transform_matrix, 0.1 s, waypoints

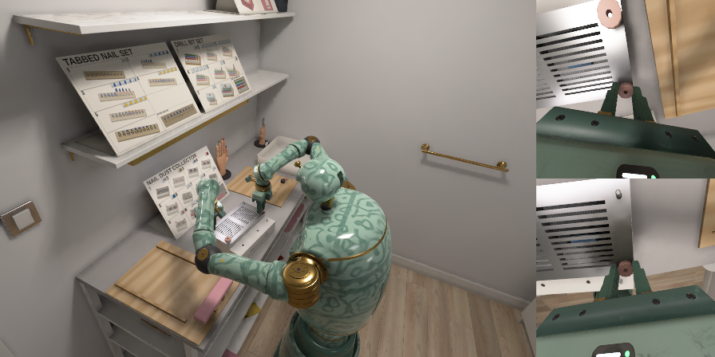R 441 -202 109, 0 0 -100, 1 -100 0, 24. L 573 24 109, 0 1 -100, 51 86 1, 24. Base. Camera 12 754 971, 33 -77 -55, -90 -43 7
right matrix: 1.000 0.009 -0.001 0.441 0.009 -1.000 0.000 -0.202 -0.001 0.000 -1.000 0.109; gripper: 0.024
left matrix: -0.858 0.514 0.003 0.573 0.514 0.858 0.005 0.024 0.000 0.006 -1.000 0.109; gripper: 0.024
base: 0.000 0.000 0.000

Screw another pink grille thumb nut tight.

right matrix: 1.000 0.015 -0.002 0.441 0.015 -1.000 0.000 -0.202 -0.002 0.000 -1.000 0.109; gripper: 0.020
left matrix: -0.861 0.509 0.003 0.573 0.509 0.861 0.004 0.023 -0.001 0.005 -1.000 0.109; gripper: 0.021
base: 0.000 -0.001 0.000
